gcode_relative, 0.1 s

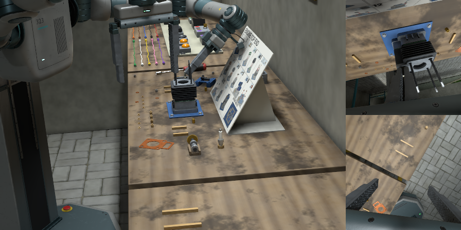R 731 -405 348, 0 1 -100, -64 -77 0, 128. L 520 271 135, -56 -40 -72, 51 -86 9, 6. Base. Camera 1372 -1529 734, -43 83 -36, 90 44 -6

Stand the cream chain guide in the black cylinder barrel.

T2 G91 G1 X-0.1 Y1.0 Z-0.1 A0.3 B-0.3 C0.5 S0.0
